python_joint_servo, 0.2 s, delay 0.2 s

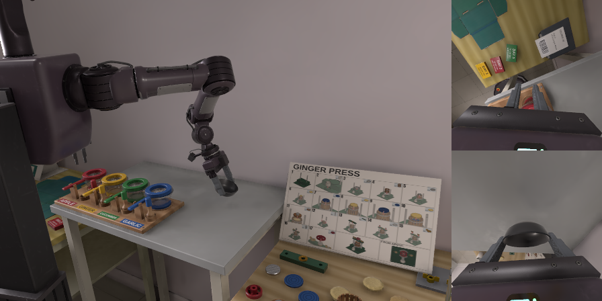R joints 96 64 -128 101 -72 -20 45, 393 -444 78, -4 -37 -93, 99 -11 0, 89. L joints 99 41 -124 92 -62 6 3, 502 243 112, 0 0 -100, 68 -74 0, 24. Torso joints 916. Base. Camera -748 -776 636, 91 26 -33, 25 -97 -7
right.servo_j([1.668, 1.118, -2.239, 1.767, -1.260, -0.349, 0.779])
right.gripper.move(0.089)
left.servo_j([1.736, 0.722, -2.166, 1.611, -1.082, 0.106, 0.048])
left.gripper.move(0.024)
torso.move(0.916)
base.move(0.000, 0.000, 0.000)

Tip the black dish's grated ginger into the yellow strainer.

right.servo_j([1.524, 0.947, -2.307, 1.476, -1.295, -0.398, 0.908])
right.gripper.move(0.078)
left.servo_j([1.738, 0.724, -2.165, 1.612, -1.083, 0.107, 0.048])
